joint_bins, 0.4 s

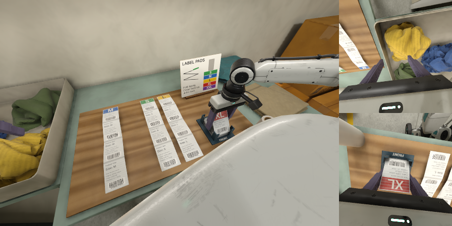R joints 59 96 -73 129 84 -77 47, 292 -405 48, 0 0 -100, 23 97 0, 78. L joints 103 53 -96 95 88 -76 29, 570 274 180, 33 -8 -94, 23 97 0, 88. Torso joints 337. Camera 135 -43 503, 55 -36 -76, -55 -83 0

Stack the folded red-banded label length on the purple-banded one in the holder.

123 126 124 126 122 135 129 184 128 128 128 128 128 128 128 176 128
